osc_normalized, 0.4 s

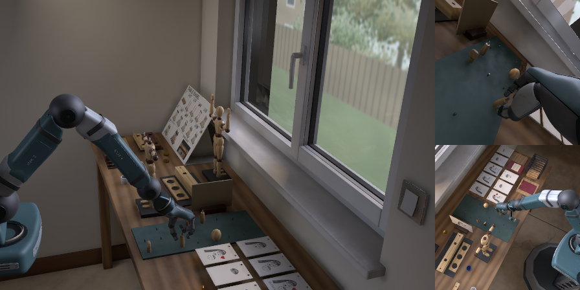R 611 72 49, 1 0 -100, 99 10 1, 15, tips 15 26 124, 15 68 126, 6 43 74. Base. Camera 380 -1376 1004, 21 90 -39, 98 -21 4

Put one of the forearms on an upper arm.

[-0.001, -0.001, -0.028, 0.000, 0.000, 0.000, 0.73, -0.001, 0.015, -0.001, 0.001, -0.018, 0.000, 0.000, 0.000, 0.000, 0.000, 0.000, 0.000]
